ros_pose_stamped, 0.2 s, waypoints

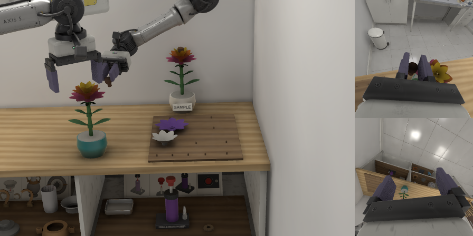R 505 -139 492, 0 0 -100, 0 -100 0, 94. L -17 166 303, 62 -71 -35, -75 -66 0, 23. Base. Camera 1715 -580 927, -80 46 -39, 52 86 -3
right_pose: {position: {x: 0.5052, y: -0.1385, z: 0.4925}, orientation: {x: -1.000, y: 0.000, z: 0.000, w: 0.000}}
right_gripper: {position: 0.0940}
left_pose: {position: {x: -0.0165, y: 0.1663, z: 0.3032}, orientation: {x: 0.747, y: -0.340, z: 0.521, w: 0.237}}
left_gripper: {position: 0.0227}
base: {forward: 0.0000, left: 0.0000, turn_left: 0.000}

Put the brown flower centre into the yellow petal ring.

right_pose: {position: {x: 0.5052, y: -0.1387, z: 0.4925}, orientation: {x: -1.000, y: 0.000, z: 0.000, w: 0.000}}
left_pose: {position: {x: -0.0470, y: 0.1383, z: 0.3123}, orientation: {x: 0.705, y: -0.315, z: 0.582, w: 0.257}}
left_gripper: {position: 0.0000}
